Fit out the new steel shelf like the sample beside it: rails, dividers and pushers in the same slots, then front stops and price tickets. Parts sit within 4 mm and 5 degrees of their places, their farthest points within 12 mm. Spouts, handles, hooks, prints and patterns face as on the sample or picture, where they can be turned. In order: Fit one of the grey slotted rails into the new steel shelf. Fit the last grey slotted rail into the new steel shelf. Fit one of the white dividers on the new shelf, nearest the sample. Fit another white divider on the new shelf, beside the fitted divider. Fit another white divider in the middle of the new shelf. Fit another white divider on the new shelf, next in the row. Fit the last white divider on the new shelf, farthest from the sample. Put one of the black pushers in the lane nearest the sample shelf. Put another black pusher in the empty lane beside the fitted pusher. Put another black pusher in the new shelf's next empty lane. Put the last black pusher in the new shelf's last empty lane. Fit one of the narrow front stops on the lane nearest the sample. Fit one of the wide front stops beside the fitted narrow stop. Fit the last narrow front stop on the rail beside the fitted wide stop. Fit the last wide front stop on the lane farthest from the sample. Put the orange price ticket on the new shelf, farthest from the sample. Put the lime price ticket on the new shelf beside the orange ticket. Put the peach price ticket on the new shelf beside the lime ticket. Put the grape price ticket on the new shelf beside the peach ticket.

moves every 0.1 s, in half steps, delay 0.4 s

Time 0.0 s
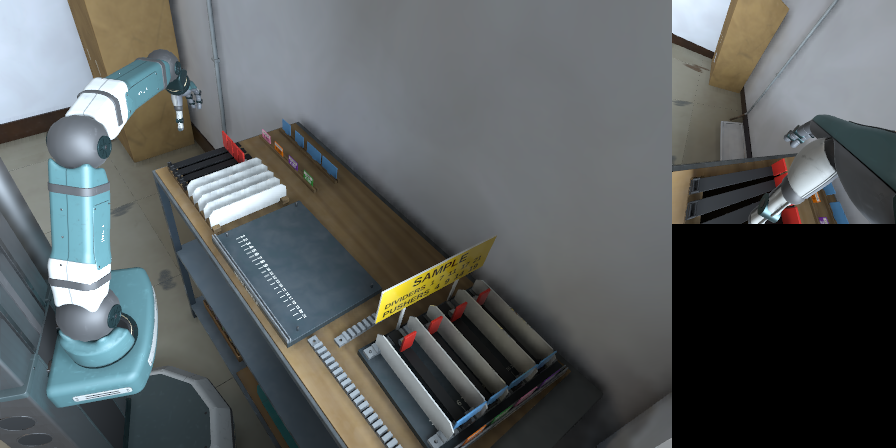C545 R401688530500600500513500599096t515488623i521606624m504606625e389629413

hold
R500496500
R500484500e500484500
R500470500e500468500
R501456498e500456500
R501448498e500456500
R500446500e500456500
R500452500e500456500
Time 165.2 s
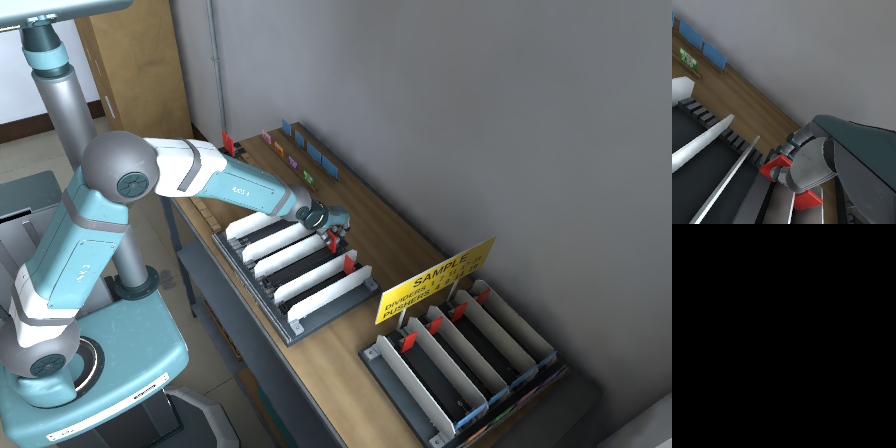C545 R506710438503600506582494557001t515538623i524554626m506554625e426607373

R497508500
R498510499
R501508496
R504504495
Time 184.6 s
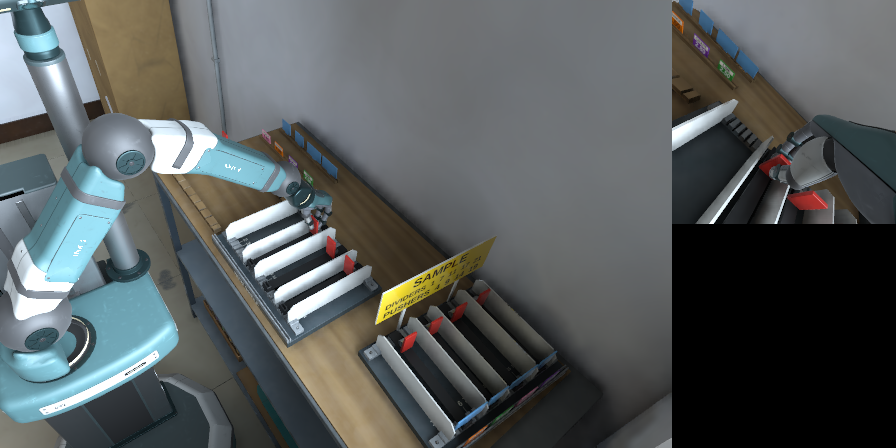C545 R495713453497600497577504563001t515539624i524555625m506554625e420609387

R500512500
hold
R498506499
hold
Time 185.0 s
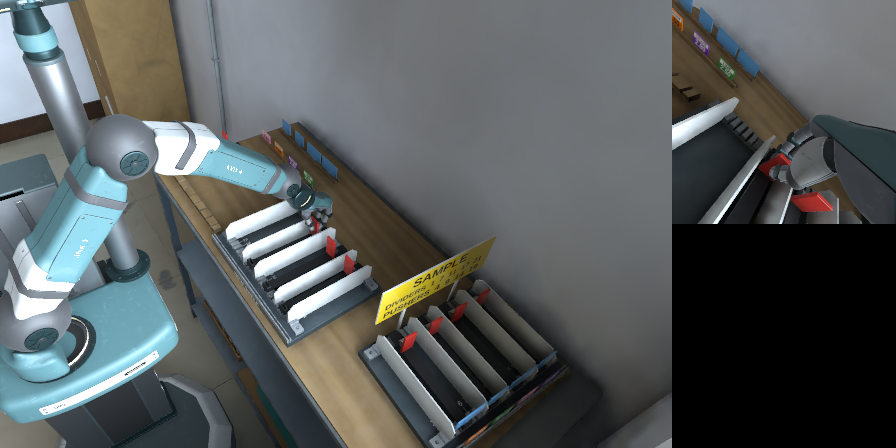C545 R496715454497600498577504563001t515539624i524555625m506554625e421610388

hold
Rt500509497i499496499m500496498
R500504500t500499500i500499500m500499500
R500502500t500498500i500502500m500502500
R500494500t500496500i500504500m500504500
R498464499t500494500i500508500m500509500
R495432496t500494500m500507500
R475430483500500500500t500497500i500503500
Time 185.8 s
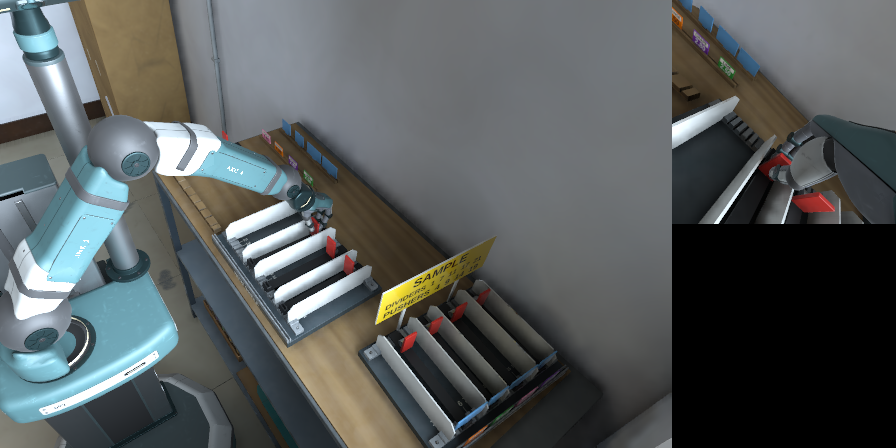C545 R496715454497600498577504563003t515537625i524555626m507555626e421611388

R454448465m500501500
R430482446
R415506436
R409520431
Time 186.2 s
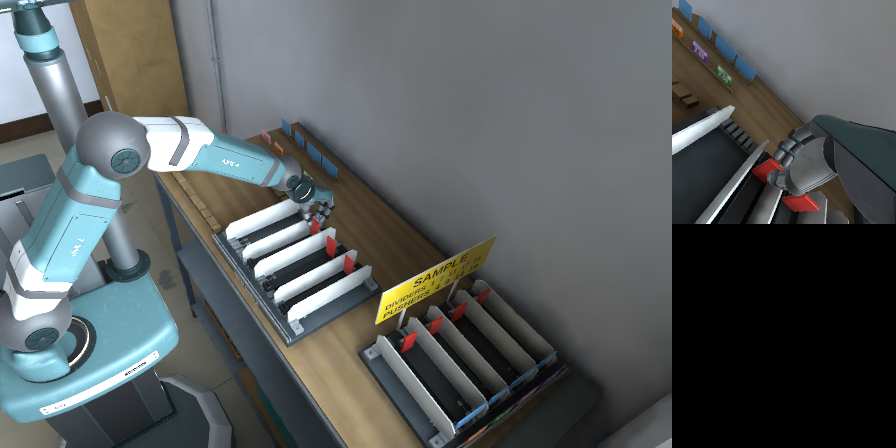C545 R495706453497600498577504563017t515531625i524563625m507563625e419608386

R411526433502500501500
R421544439504504501500
R437560451506506499500
R464564471506506499500
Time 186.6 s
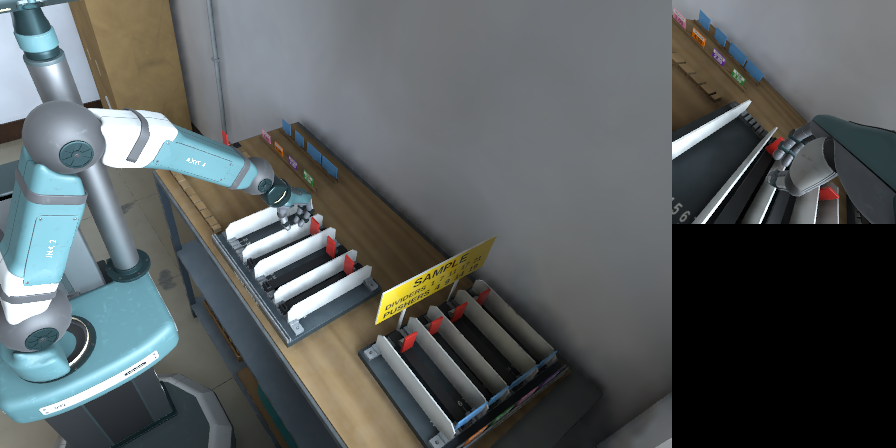C545 R480704442497600498577504563017t515531625i524562625m507563626e408599378

R488560490504504501500
R500550497
R501538498
R500520500500500500500
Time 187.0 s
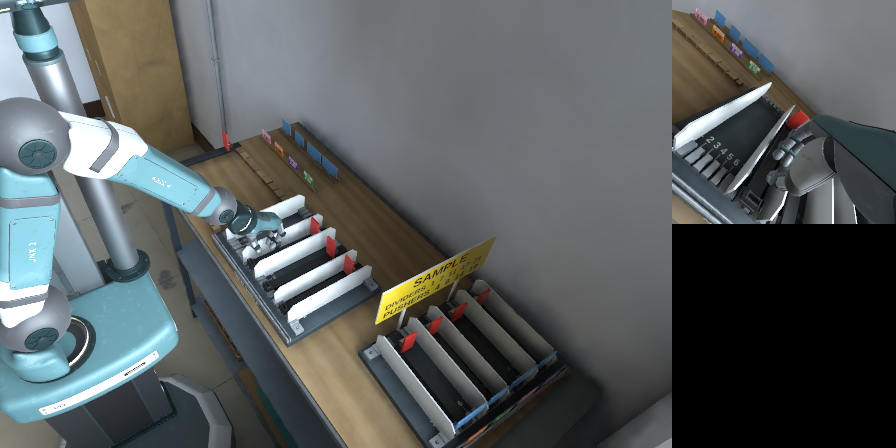C545 R465714431498600502579501561017t515531625i524562625m507563626e400595371

R500510500
R500510500500500500500
hold
Rt499499500
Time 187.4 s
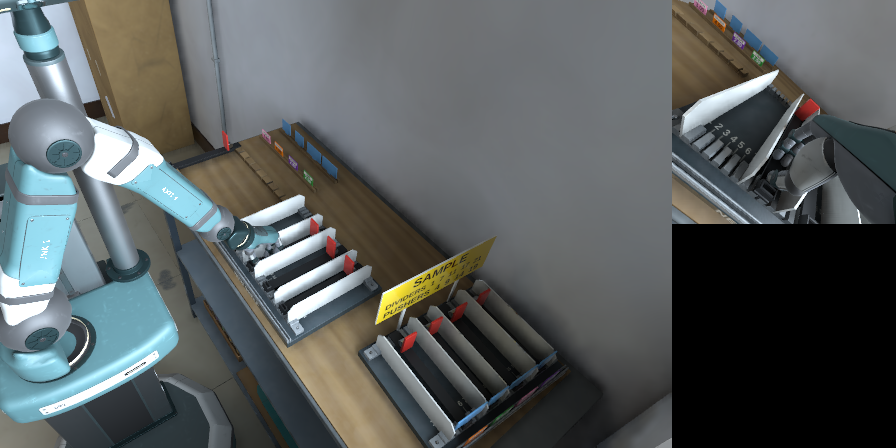C545 R464722430498600503580500560016t516531624i524562625m507563625e405598376

hold
R500504500
R500476500
R502442501
R516414508
R536412519
R564442532498500499500
R587472542497500497500
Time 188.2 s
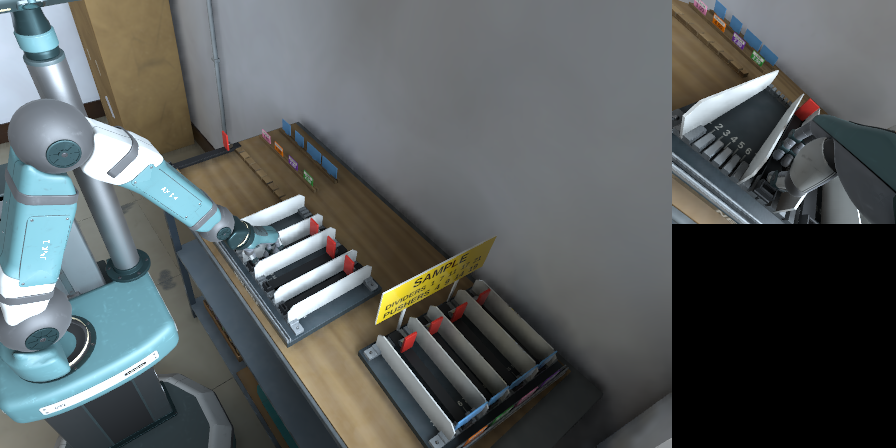C545 R464721430498600503580500560017t515531624i524562625m507563625e404597375

R597490548
R599494547497500497500
R587496539
R569496533
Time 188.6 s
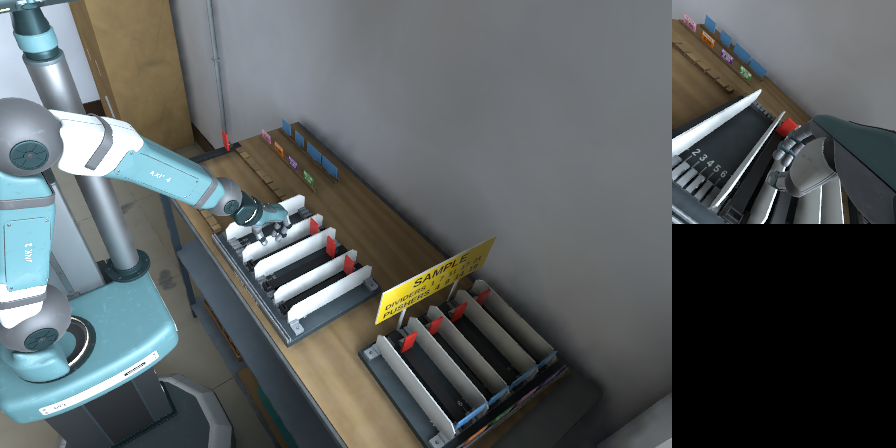C545 R471705434499600503580500560017t515531624i524562625m507563625e400595371

R539498519
hold
R501498498501500498500
hold
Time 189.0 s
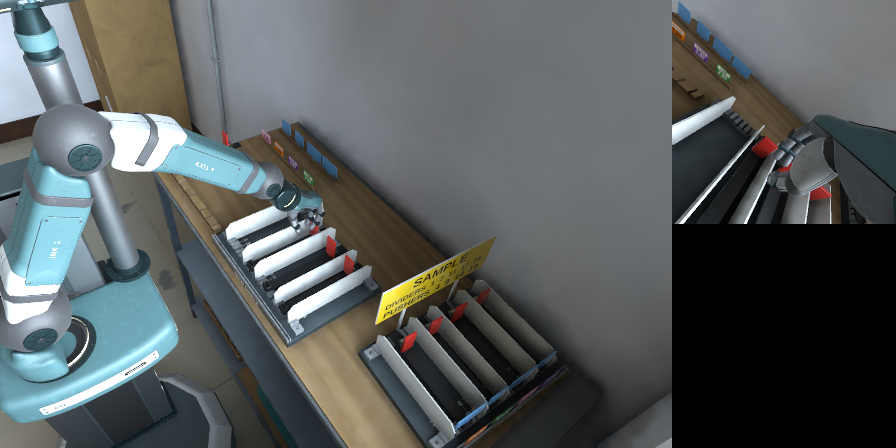C545 R491703443499600500580501560017t515531624i524562625m507563625e412601379

hold
hold
hold
B498500500
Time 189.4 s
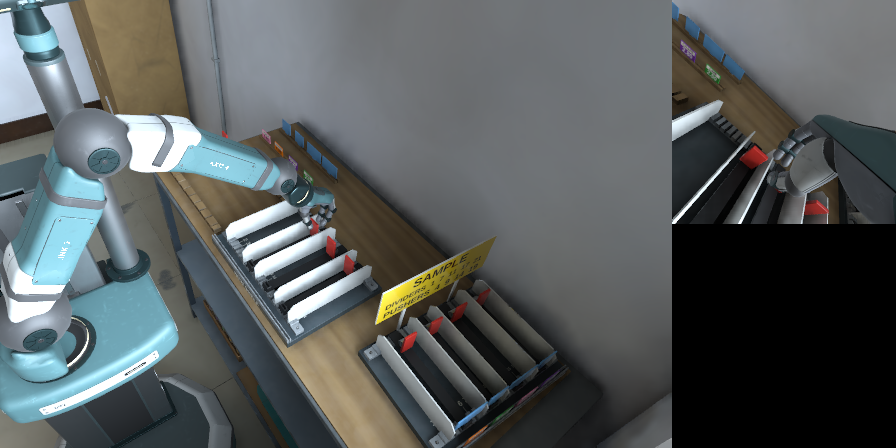C545 R496703445500600500580500560017t515531624i524562625m507563625e415604381

B493500500
B485500500
R499500502 B476500500
B468500500
B460500499
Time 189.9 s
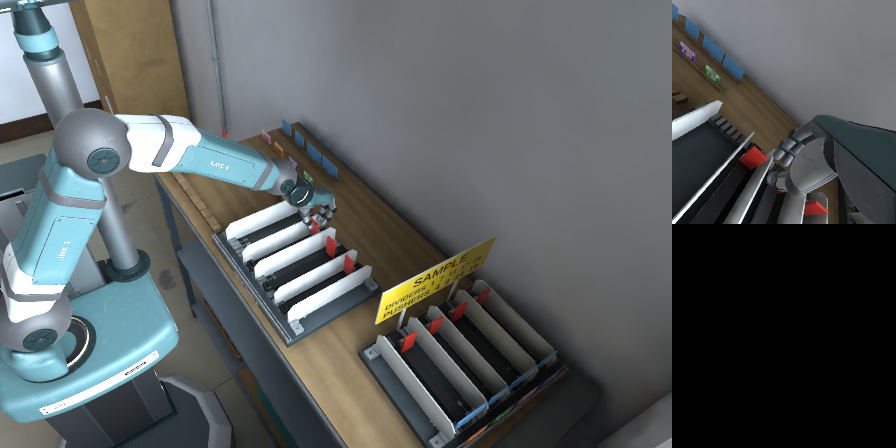C545 R496703446500600500580500559017t515531624i524562625m507563625e415604381

B454500499
B447500499
B442500500
B437500499
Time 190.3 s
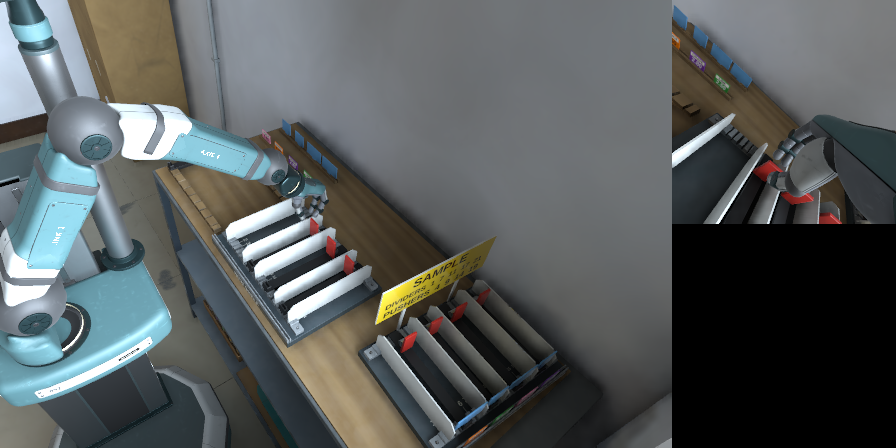C545 R488703456500600500580500559017t515531624i524562625m507563625e407604392

B433500499
B429500499
B427500500
B426500499
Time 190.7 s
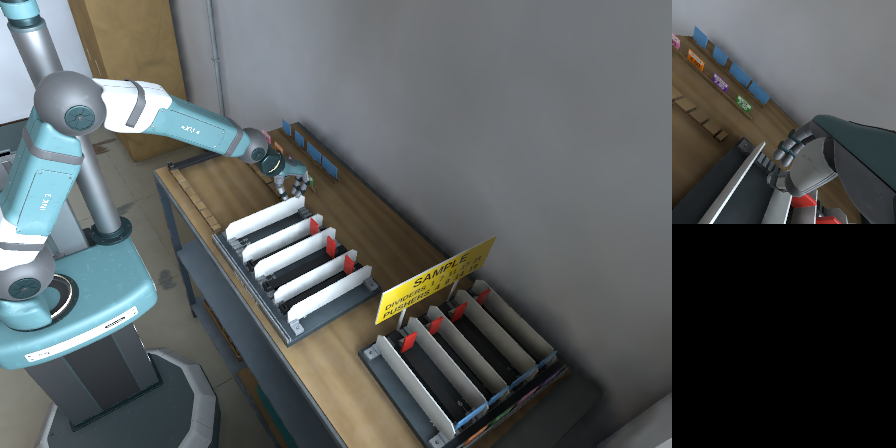C545 R477703473500600500581500559017t515531624i524562625m507563625e397604405

B426500499
B426500499
B428500499
B431500499
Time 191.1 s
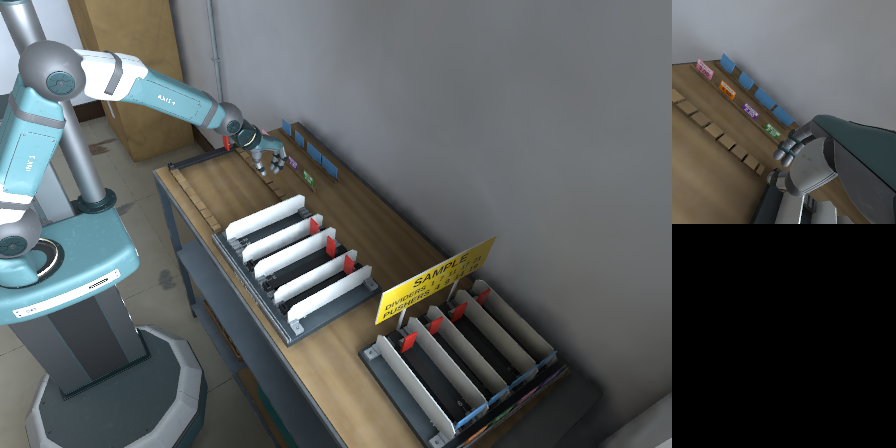C545 R460703497500600500581500559017t515531624i524562625m507563625e381604429

B434500500
B438500500
B443500500
B449500499
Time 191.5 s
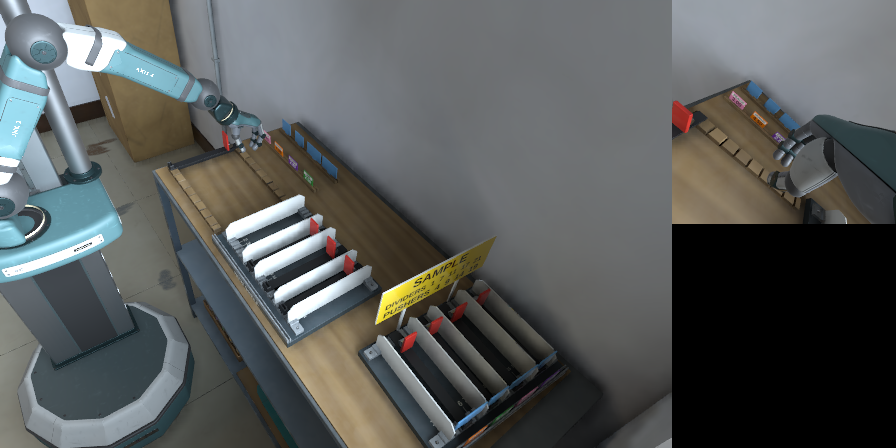C545 R442703521500600500581500559017t515531624i524562625m507563625e363604454

B456500499
B463500499
B471500500
B478500500
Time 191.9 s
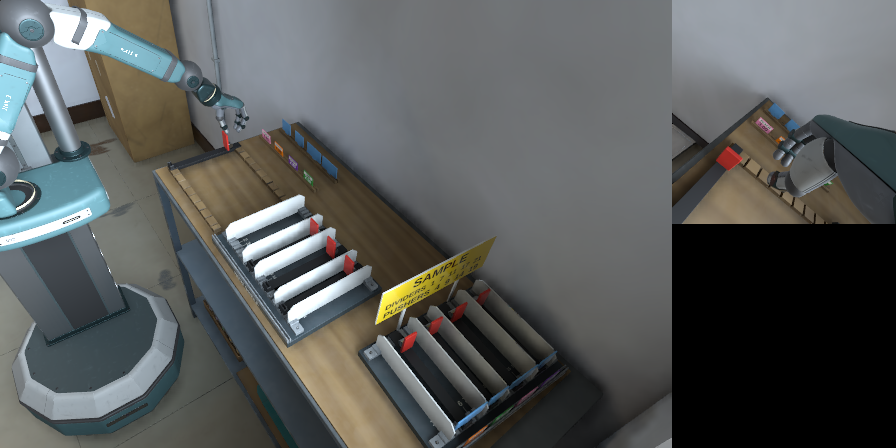C545 R426703544500600500581500559017t515531624i524562625m507563625e345604480

B487500500
hold
hold
B500500500
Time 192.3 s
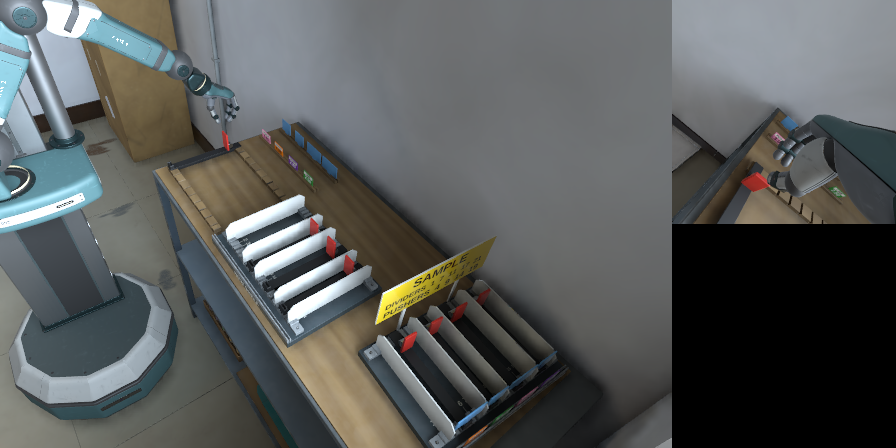C545 R419703554500600500581500559017t515531624i524562625m507563625e338604488

hold
hold
hold
hold
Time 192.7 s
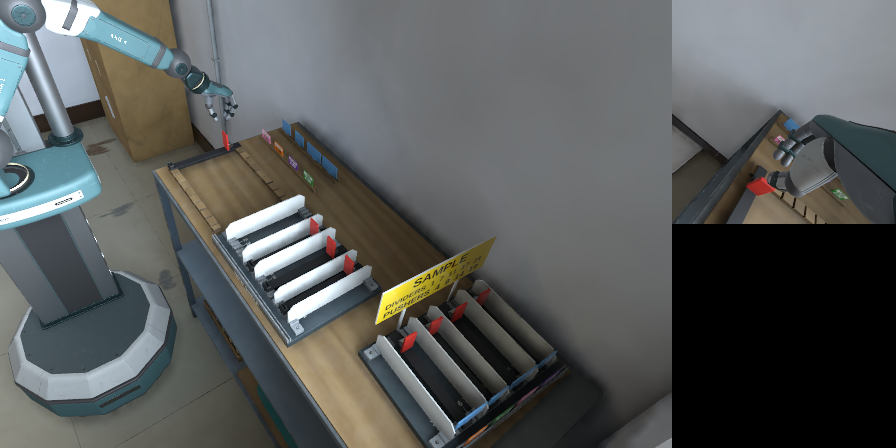C545 R418703555500600500581500559017t515531624i524562625m507563625e337604491

hold
R507520485497498497500
R513540472495498496500
R512556476
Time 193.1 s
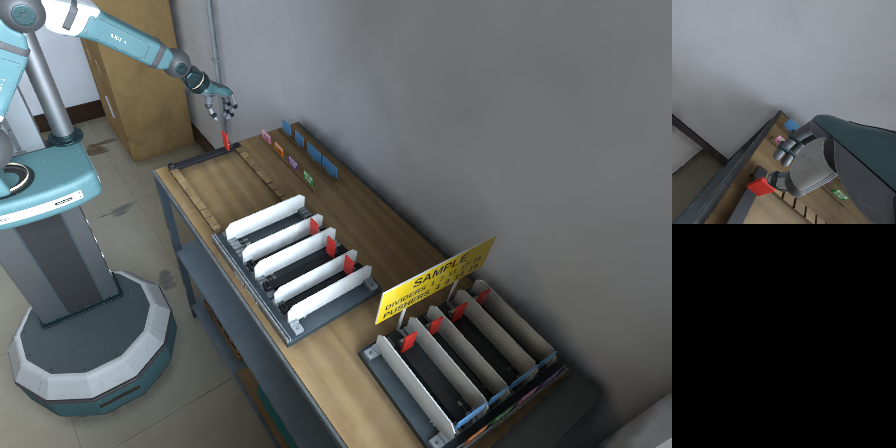C545 R418703555500600500581500559017t515531624i524562625m507563625e336604491

R506562489
R501562498
R498554499
R498532499
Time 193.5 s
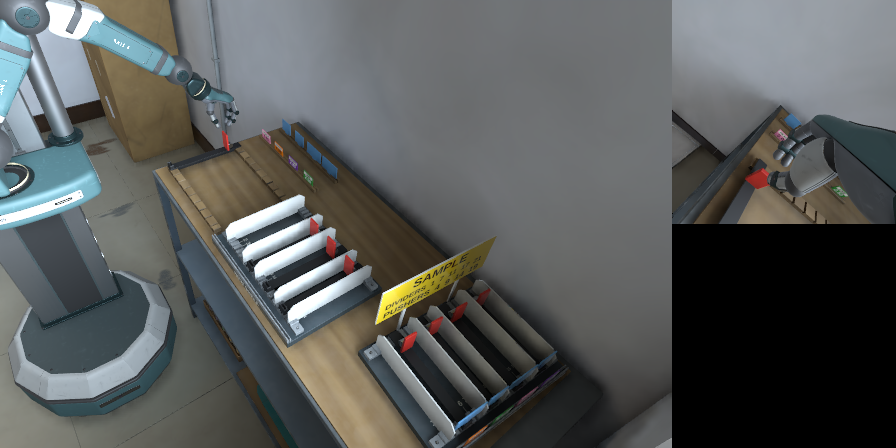C545 R420708552502600498580500559017t515531624i524562625m507563625e338605491

hold
hold
hold
hold
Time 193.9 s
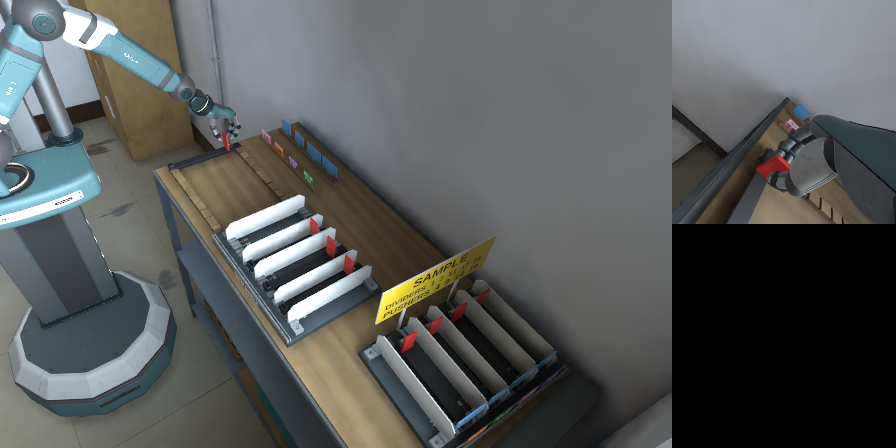C545 R420720551502600498580500559017t515531624i524562625m507563625e343609495

Rt500505500i500495500m500495500
hold
Rt500505500i500495500m500494500
Rt500505500i500494500m500494500
Rt500505500i500495500m500494500
Rt500505500i500494500m500494500
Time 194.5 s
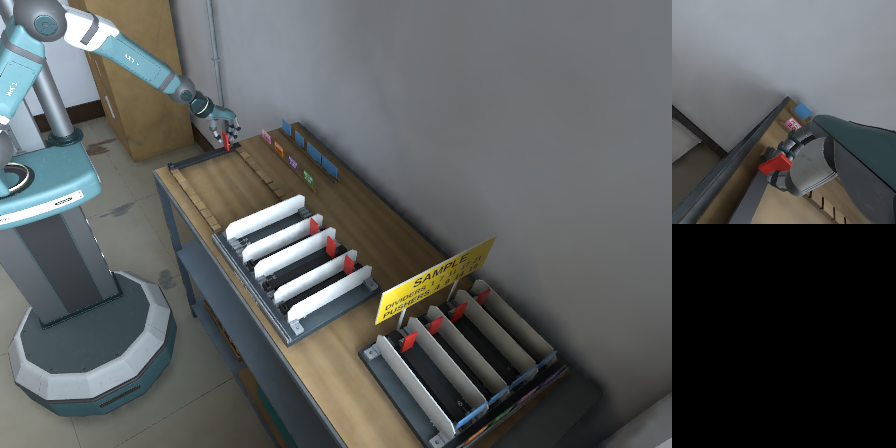C545 R420721551502600498580500559013t515533624i524560626m507561626e344609495

Rt501506498i499497499m499497498
Rt502512495i498494497m499495496
Rt502518493i498492496m499492495
Rt502517493i498492496
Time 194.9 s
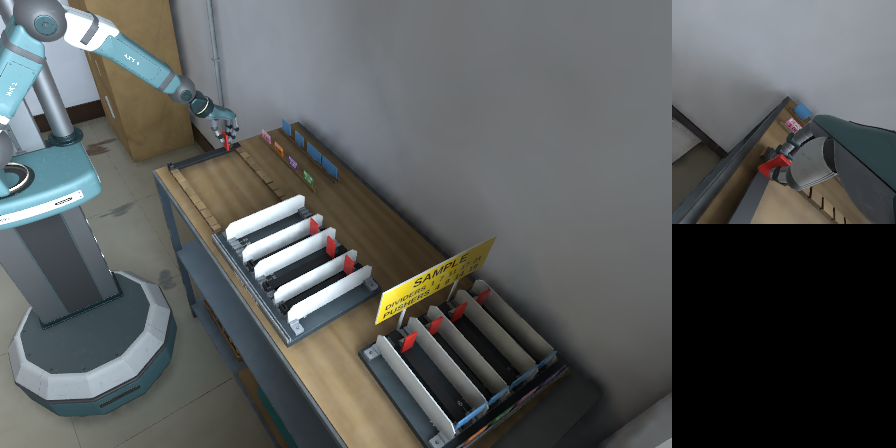C545 R420721551502600498580500559003t515537625i524555627m507555627e344609495

Rt502517494i498491497m499491496
R500482500
R500452500
R502422501499500502500
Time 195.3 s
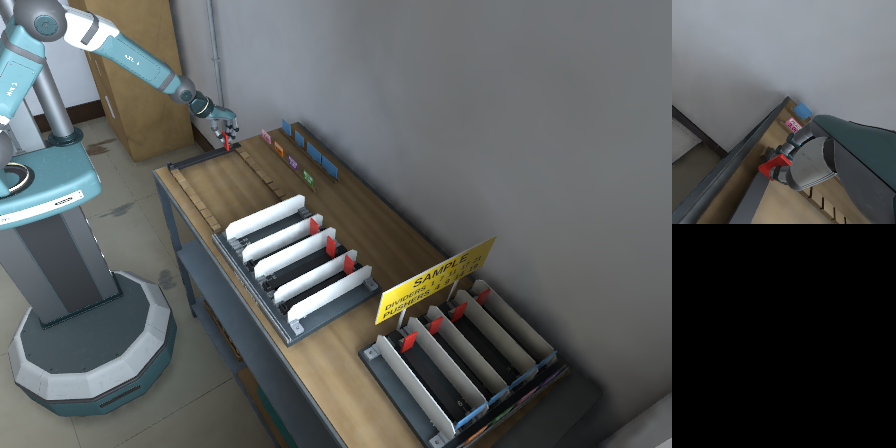C545 R420721551502600498580500559001t515538624i524554626m506554625e344609495

R504402501497500503500
R506398502496500505500
R505408504
R503436503499502504500
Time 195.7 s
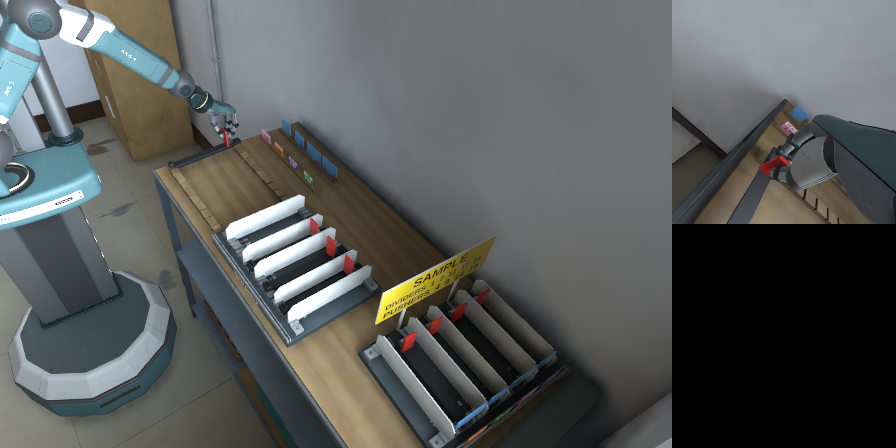C545 R420715551502600498580500559001t515538624i524554626m506554625e342608494

R502470501
hold
hold
hold
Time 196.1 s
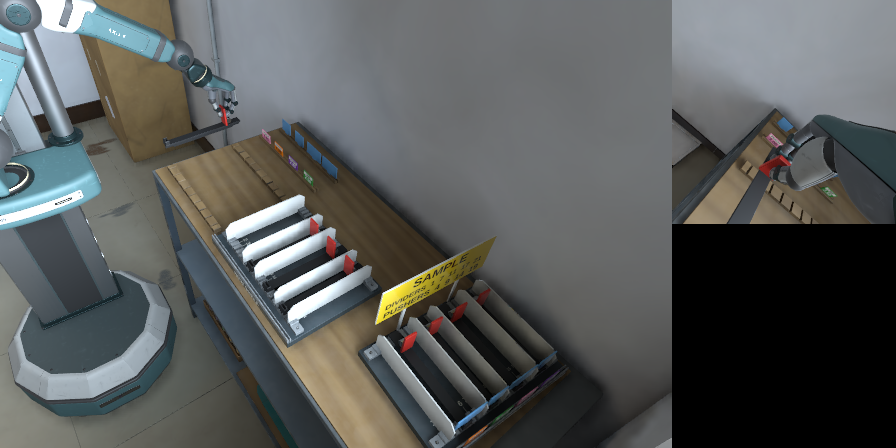C545 R421695552499600496580503559001t515538624i524553626m506553625e336603489

B503500500
B513500501
B527500502
Rt502518493i498491496m500493496 B540500503
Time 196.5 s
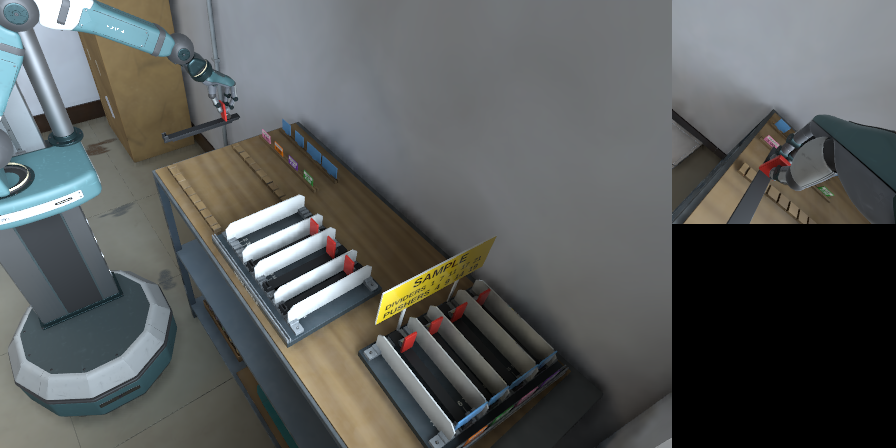C545 R421693552498600496581504559001t515538624i524553626m506553625e335602489

B551500504
B559500504
B563500505
B564500505
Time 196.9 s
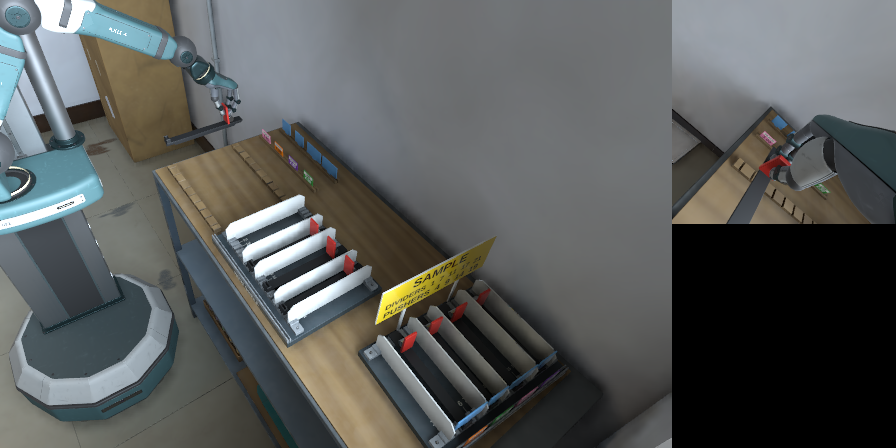C545 R425693546498600496581504559001t515538624i524553626m506553625e338602485

B561500505
B554500504
B544500503
B532500502
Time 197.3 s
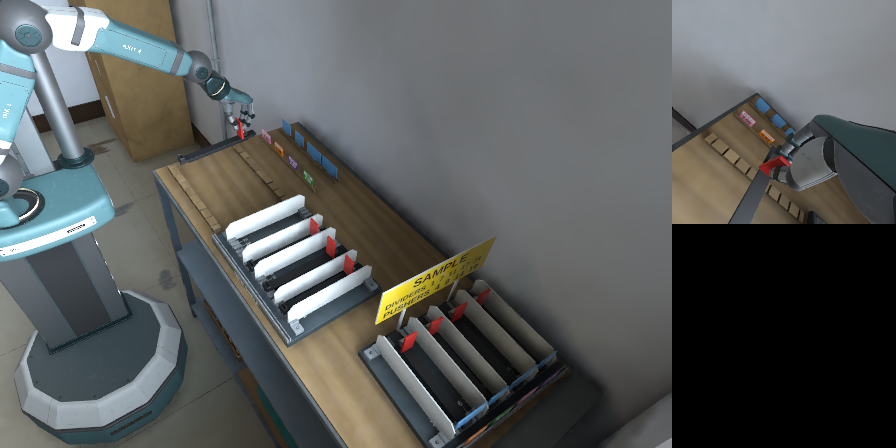C545 R440693525498600496580504560001t515538624i524553625m506554625e355602461

B519500502
B509500501
B512500500
B524500499
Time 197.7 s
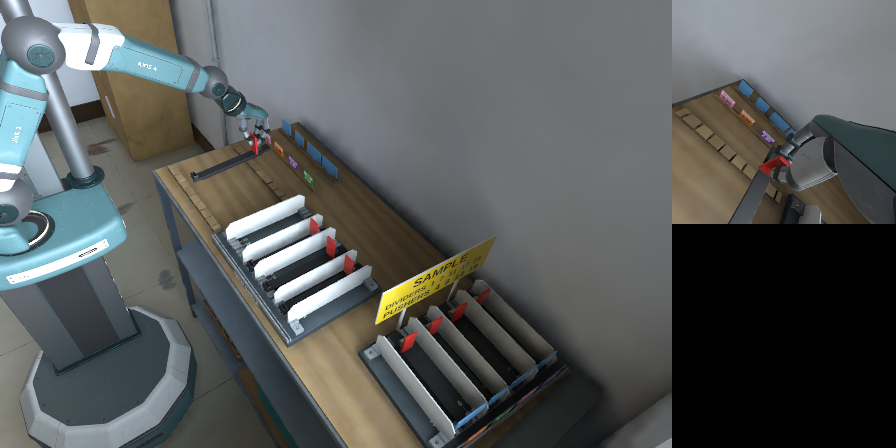C545 R450693512498600496580504561001t515538624i524553625m506554625e365602448

B539500499
B551500500
B558500501
B563500501
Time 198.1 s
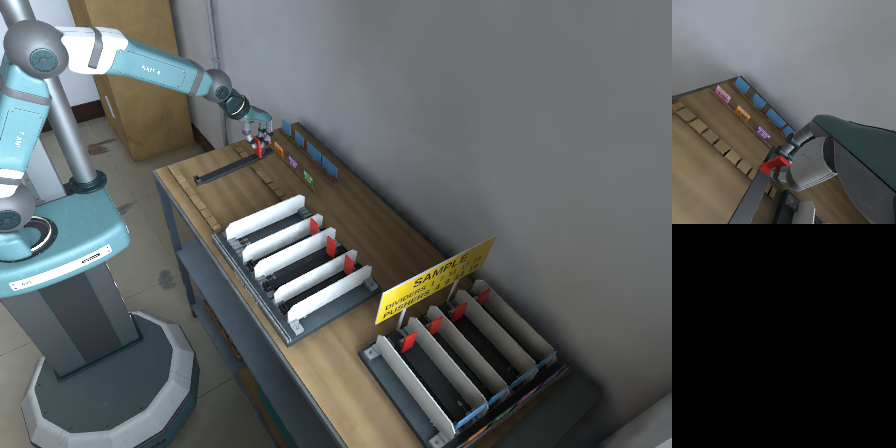C545 R454693507499600496579504561001t515538624i524553625m506554625e370602441

B563500501
B561500501
B553500501
B544500500
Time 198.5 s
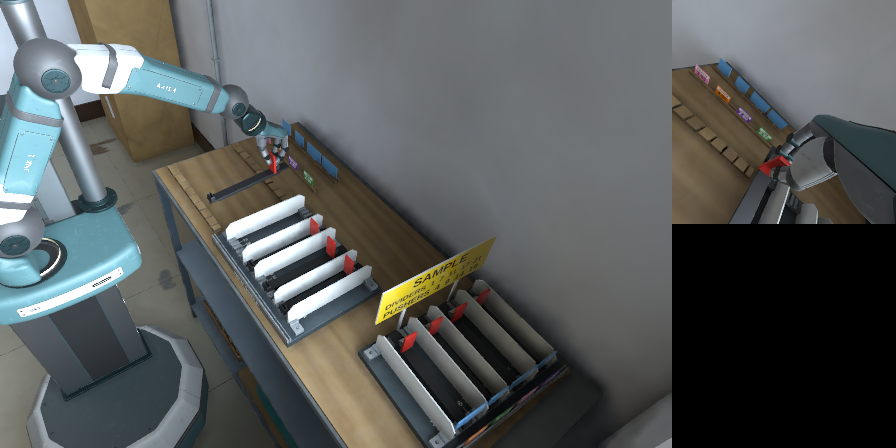C545 R466693490498600496579504561001t515538624i524553625m506554625e380602427

B532500500
B518500500
hold
hold
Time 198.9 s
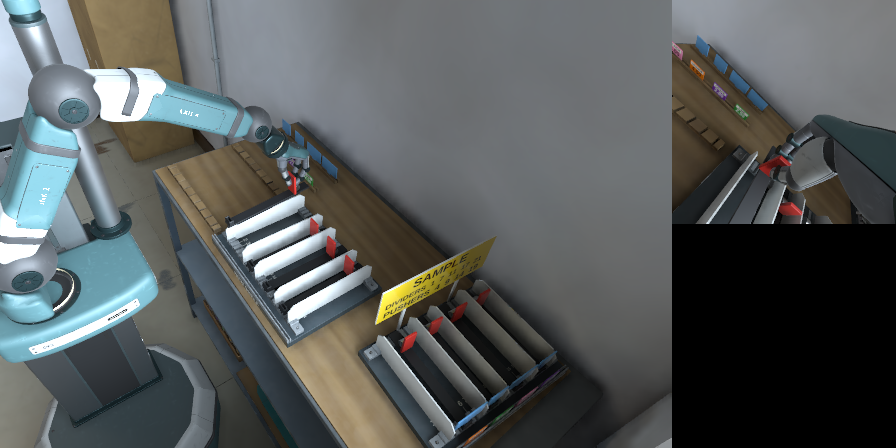C545 R481693471498600496579504561001t515538624i524553625m506554625e395602407

hold
hold
hold
hold
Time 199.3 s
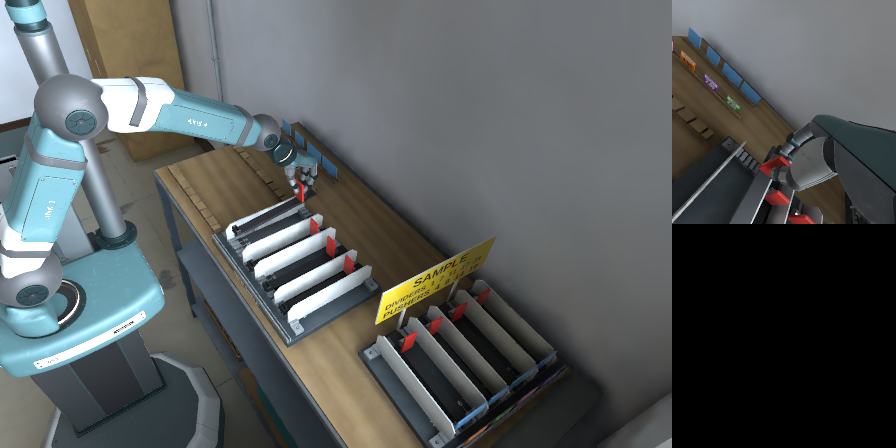C545 R484693466498600496579504561001t515538624i524553625m506554625e400602400

Rm500493497
hold
hold
hold
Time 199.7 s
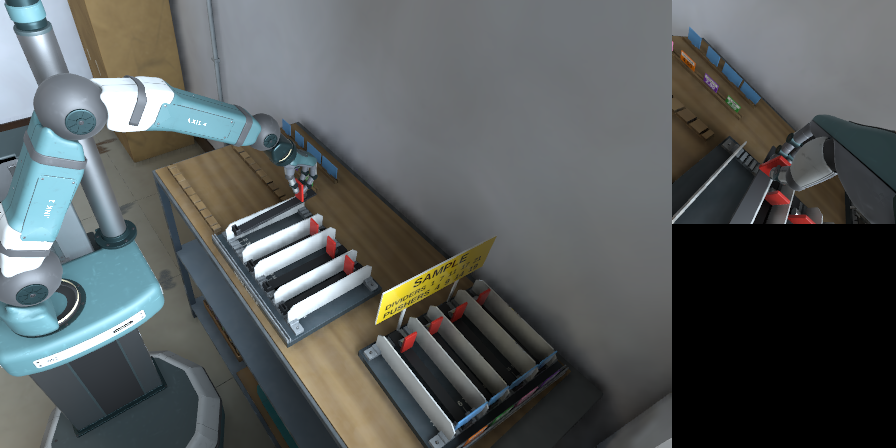C545 R484693466498600496579504561001t515538624i524553625m506554625e400602400

R498532506503506503500
R497562510507512503500
R497578510
R499568504502504501500
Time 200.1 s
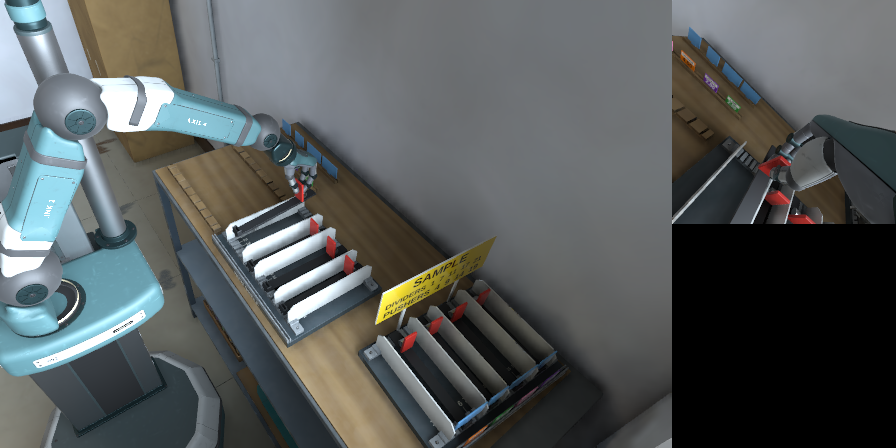C545 R484693466498600496579504561001t515538624i524553625m507554625e400602400

R497542500
hold
hold
R498498499500500500500
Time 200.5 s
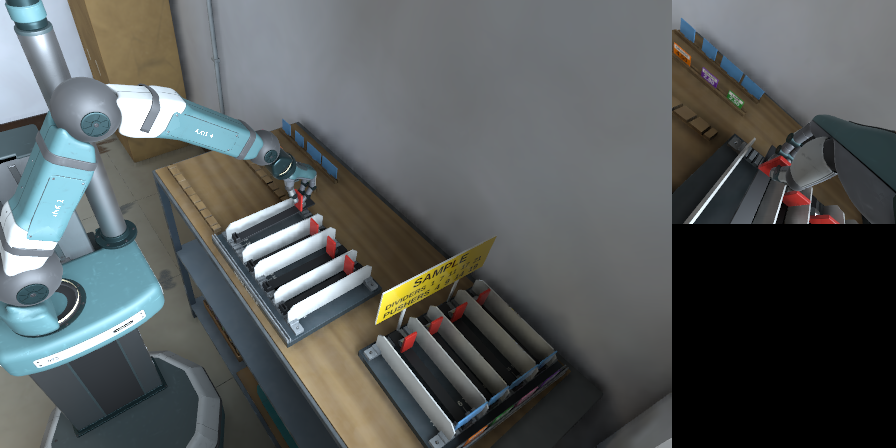C545 R484706468496600500582503557001t515538624i524553625m507554625e404605403

hold
R500500500
hold
hold
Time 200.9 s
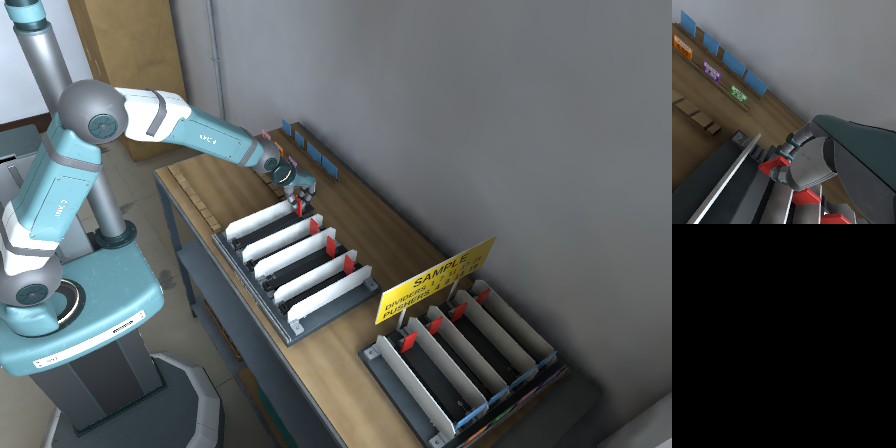C545 R484709468496600500582503557001t515538624i524553625m507554625e406606405

R501504498503504500500
R503506497504508501500
R503506497
hold
R500504500
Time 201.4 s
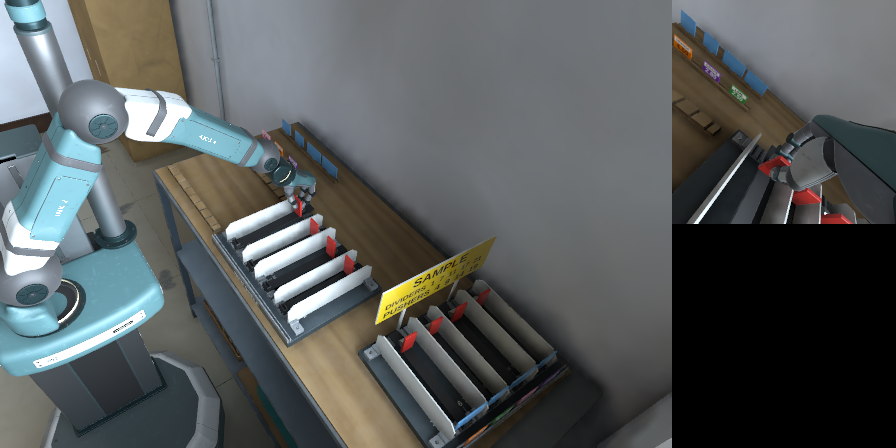C545 R484709468496600500582503557001t515538624i524553625m507554625e406606405

R498508499
R498510499
R500508500
R502508501
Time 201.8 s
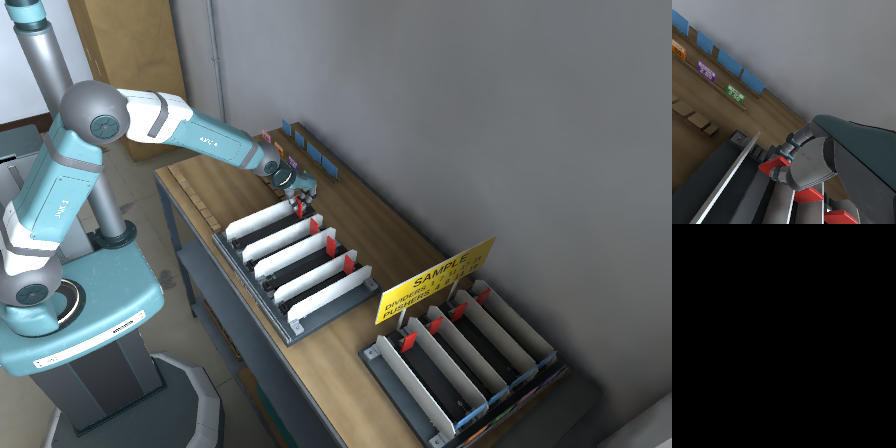C545 R484710468495600502584503554001t515538624i524553625m507554625e406607405

R502510501
R500510503
R500510503
R499512504500500500500
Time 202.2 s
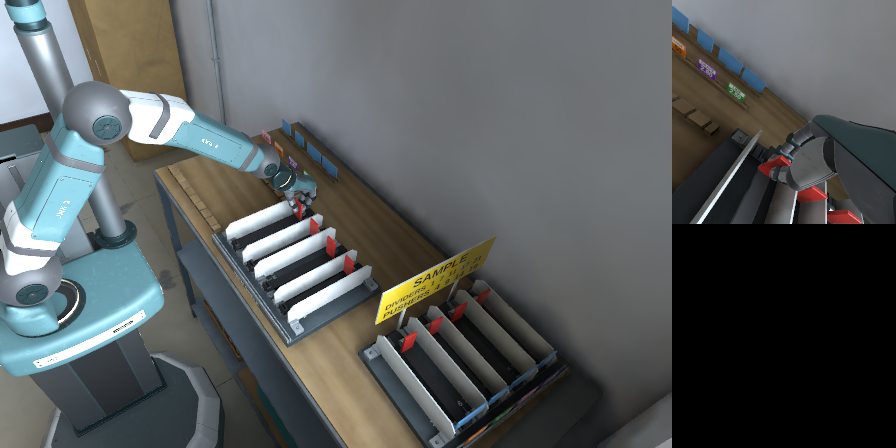C545 R484712467495600502584503554001t515538624i524553625m507554626e407607405

R499518504
R497516503
hold
hold
